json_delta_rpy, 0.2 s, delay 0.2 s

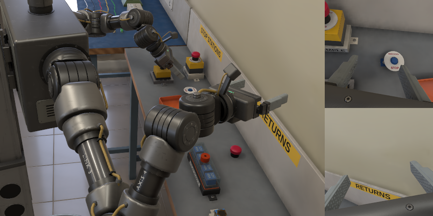R 460 -459 1258, 96 26 -7, 27 -95 17, 110. L 604 192 943, 66 -26 -71, -37 -93 0, 74. Camera -95 -1065 1724, 37 74 -56, 91 -41 6

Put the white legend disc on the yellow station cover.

{"left": {"position": {"x": 3.7, "y": -12.0, "z": -12.2}, "rotation": {"roll": 0.2, "pitch": 0.0, "yaw": -1.8}}}
